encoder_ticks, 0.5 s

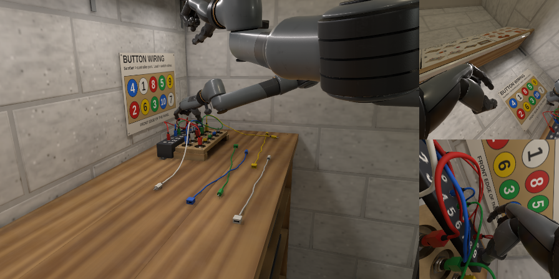R joints 52 36 -60 57 5 -42 40, 803 -278 965, 33 -50 -80, 94 27 22, 44, tips 18 4 119, 27 86 121, 6 44 76, -13 40 66. L joints 15 78 -20 138 -4 -24 82, 542 121 1290, 70 -42 -57, -49 30 -82, 12, tips 16 -27 124, 25 -66 125, 6 -44 75, -13 -40 67. Torso joints 744. Base. Camera 152 841 1226, 42 -87 -27, -90 -43 -2
2638,2458,1366,2700,2106,1565,2503,44,18,4,119,27,86,121,6,44,76,-13,40,66,2224,2939,1826,3613,1999,1770,2982,12,16,-27,124,25,-66,125,6,-44,75,-13,-40,67,744,0,0,2048

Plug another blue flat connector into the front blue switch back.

2658,2508,1369,2801,2158,1494,2475,43,17,6,119,27,86,121,6,44,76,-13,40,66,2223,2939,1826,3613,1999,1770,2982,12,16,-27,124,26,-66,125,6,-44,76,-13,-41,67,744,0,0,2048
